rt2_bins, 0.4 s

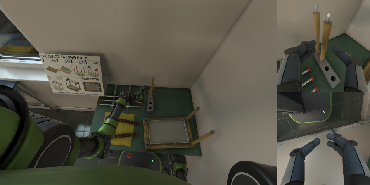R 105 -220 750, 7 0 -100, 100 0 7, 16, tips 0 -18 145, 12 16 146, -12 16 146. L 607 32 1004, 80 -42 -42, -46 -89 0, 40, tips 0 29 146, 12 -28 147, -12 -28 147. Base. Camera 97 14 1825, 49 10 -86, 20 -98 0

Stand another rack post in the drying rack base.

0 128 128 128 128 128 128 223 128 128 128 128 128 128 128 128 128 129 128 128 128 126 128 174 128 128 128 128 128 128 128 128 128 128 128 128
